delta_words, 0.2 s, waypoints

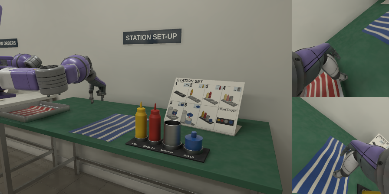R -263 233 1098, 0 100 0, 50 0 87, 41, tips 15 8 124, 15 85 126, 7 44 74, -10 40 66. L -577 234 1276, 1 100 0, -50 0 -86, 41, tips 15 -9 125, 15 -85 126, 6 -44 74, -10 -40 66. Base. Camera 402, 0 19 98, 100 0 0

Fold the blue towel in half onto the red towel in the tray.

R right 1 open 1t500500500i500500500m500500500r500500500 L right 0 close 1t500500500i500500500m500500500r500499499 B500491500
